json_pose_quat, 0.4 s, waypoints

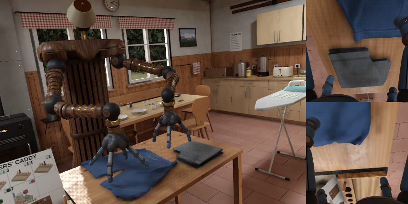R 840 -182 974, -1 -1 -100, 70 -71 0, 195, tips 0 -110 179, 145 0 158, 0 110 179, -146 0 158. L 755 219 976, 0 0 -100, -71 -71 0, 195, tips 0 110 179, 143 0 160, 0 -110 179, -146 0 158. Base. Camera 1796 -564 1481, -82 53 -20, 56 82 -10
{"right": {"position": [0.840, -0.182, 0.974], "rotation": [0.002, 0.925, 0.379, -0.003], "gripper": 0.195, "thumb": [0.000, -0.110, 0.179], "index": [0.145, 0.000, 0.158], "middle": [0.000, 0.110, 0.179], "ring": [-0.146, 0.000, 0.158]}, "left": {"position": [0.755, 0.219, 0.976], "rotation": [0.002, 0.924, -0.382, -0.001], "gripper": 0.195, "thumb": [0.000, 0.110, 0.179], "index": [0.143, 0.000, 0.160], "middle": [0.000, -0.110, 0.179], "ring": [-0.146, 0.000, 0.158]}, "base": [0.000, 0.000, 0.000]}

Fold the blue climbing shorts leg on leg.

{"right": {"position": [0.840, -0.183, 0.926], "thumb": [0.000, -0.109, 0.179], "index": [0.146, 0.000, 0.158]}, "left": {"position": [0.755, 0.219, 0.928], "index": [0.147, 0.000, 0.157], "middle": [0.000, -0.109, 0.179]}}
